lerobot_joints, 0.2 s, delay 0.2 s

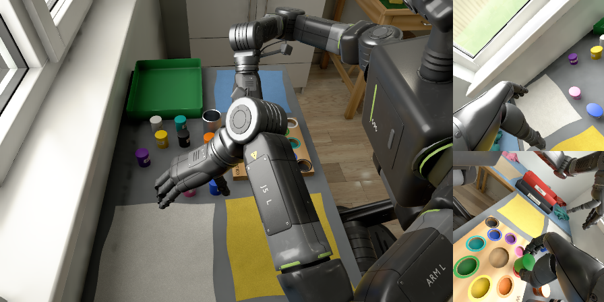R joints 83 56 -61 122 106 -74 -30, 395 -134 103, 0 0 -100, -4 100 0, 27, tips 15 25 124, 24 66 125, 7 68 125, -10 42 56, -22 42 50. L joints 100 41 -67 115 62 -97 66, 529 143 177, 0 0 -100, -100 0 0, 96, tips 15 12 123, 21 -106 124, 4 -106 125, -13 -107 122, -28 -104 102. Torso joints 152. Base. Camera 476 502 687, -1 -67 -74, -100 1 0
{"right_j1.pos": 83.0, "right_j2.pos": 56.2, "right_j3.pos": -60.7, "right_j4.pos": 121.6, "right_j5.pos": 105.9, "right_j6.pos": -74.1, "right_j7.pos": -30.1, "right_grip.pos": 28, "right_thumb_x.pos": 15.0, "right_thumb_y.pos": 25.0, "right_thumb_z.pos": 124.2, "right_index_x.pos": 24.3, "right_index_y.pos": 66.5, "right_index_z.pos": 125.4, "right_middle_x.pos": 6.7, "right_middle_y.pos": 67.6, "right_middle_z.pos": 125.0, "right_ring_x.pos": -9.8, "right_ring_y.pos": 42.4, "right_ring_z.pos": 55.9, "right_little_x.pos": -22.0, "right_little_y.pos": 41.8, "right_little_z.pos": 50.5, "left_j1.pos": 100.0, "left_j2.pos": 41.5, "left_j3.pos": -67.1, "left_j4.pos": 114.9, "left_j5.pos": 62.1, "left_j6.pos": -97.1, "left_j7.pos": 65.8, "left_grip.pos": 100, "left_thumb_x.pos": 15.1, "left_thumb_y.pos": 12.0, "left_thumb_z.pos": 123.1, "left_index_x.pos": 21.1, "left_index_y.pos": -105.7, "left_index_z.pos": 124.2, "left_middle_x.pos": 4.0, "left_middle_y.pos": -106.2, "left_middle_z.pos": 125.3, "left_ring_x.pos": -12.5, "left_ring_y.pos": -106.9, "left_ring_z.pos": 121.5, "left_little_x.pos": -28.1, "left_little_y.pos": -104.4, "left_little_z.pos": 102.2, "t1.pos": 152.1, "forward.pos": 0.0, "left.pos": 0.0, "turn_left.pos": 0.0}

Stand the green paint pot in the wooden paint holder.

{"right_j1.pos": 80.9, "right_j2.pos": 65.7, "right_j3.pos": -59.0, "right_j4.pos": 130.4, "right_j5.pos": 114.5, "right_j6.pos": -75.5, "right_j7.pos": -40.2, "right_grip.pos": 13, "right_thumb_x.pos": 15.9, "right_thumb_y.pos": 38.4, "right_thumb_z.pos": 120.6, "right_index_x.pos": 22.8, "right_index_y.pos": 58.2, "right_index_z.pos": 123.3, "right_middle_x.pos": 6.4, "right_middle_y.pos": 61.1, "right_middle_z.pos": 123.0, "right_ring_x.pos": -9.9, "right_ring_y.pos": 41.8, "right_ring_z.pos": 56.5, "right_little_x.pos": -21.7, "right_little_y.pos": 41.8, "right_little_z.pos": 50.4, "left_j1.pos": 100.0, "left_j2.pos": 41.4, "left_j3.pos": -67.2, "left_j4.pos": 114.8, "left_j5.pos": 62.1, "left_j6.pos": -97.1, "left_j7.pos": 65.8, "left_grip.pos": 100, "left_thumb_x.pos": 15.1, "left_thumb_y.pos": 12.0, "left_thumb_z.pos": 123.1, "left_index_x.pos": 21.1, "left_index_y.pos": -105.7, "left_index_z.pos": 124.2, "left_middle_x.pos": 4.0, "left_middle_y.pos": -106.2, "left_middle_z.pos": 125.3, "left_ring_x.pos": -12.5, "left_ring_y.pos": -106.9, "left_ring_z.pos": 121.5, "left_little_x.pos": -28.1, "left_little_y.pos": -104.4, "left_little_z.pos": 102.2, "t1.pos": 152.2, "forward.pos": 0.0, "left.pos": 0.0, "turn_left.pos": 0.0}
